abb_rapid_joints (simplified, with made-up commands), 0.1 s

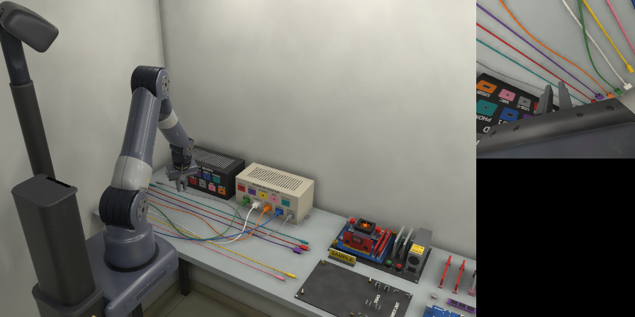R joints -15 43 100 21 27 -60, 483 151 883, 15 21 -97, -83 55 -1, 14. Torso joints 543. Base. Camera -652 -841 1825, 74 47 -48, 54 -84 -1
MoveAbsJ [-15.0,42.8,100.4,21.3,26.9,-59.6], v10, fine, tool0;
g_MoveTo 13.8;
Set_torso [543.3];
Set_base [0.0,0.0,0.0];

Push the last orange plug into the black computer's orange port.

MoveAbsJ [-21.0,43.8,97.9,20.8,28.8,-59.2], v300, fine, tool0;
Set_base [0.1,0.0,0.0];
